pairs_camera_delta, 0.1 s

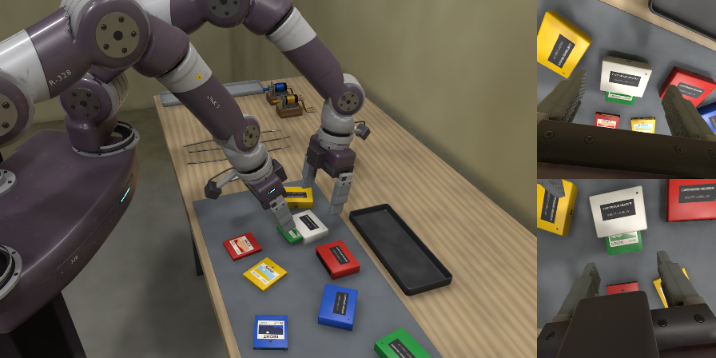R 18 69 899, 32 67 67, 47 50 -73, 73. L 111 34 938, -13 85 51, 48 51 -72, 94. Base. Camera 651, 0 -82 -57

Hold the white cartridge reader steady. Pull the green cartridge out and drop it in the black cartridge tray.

R: position x=+3 y=+7 z=+7 rotation rx=+0.4 ry=+0.1 rz=-0.4 | L: position x=-2 y=+9 z=+5 rotation rx=+0.2 ry=+0.2 rz=-0.2 | base forward=+0 left=+0 turn_left=+0.0
